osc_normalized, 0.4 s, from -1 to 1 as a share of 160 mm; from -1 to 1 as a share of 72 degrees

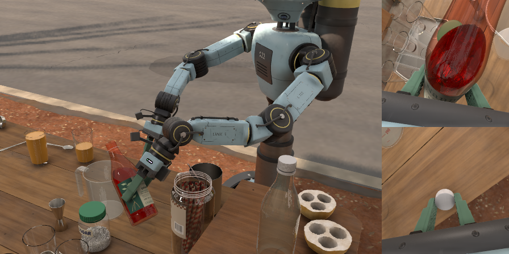R 595 119 46, 41 29 -86, 35 -93 -15, 33. L 710 480 151, 66 21 -72, -40 -72 -57, 62. Camera 813 1309 758, -27 -86 -44, -95 30 1

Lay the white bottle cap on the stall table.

[0.003, 0.051, -0.179, -0.005, -0.001, -0.011, 0.59, 0.001, 0.037, -0.081, 0.007, 0.008, 0.008, 0.04]
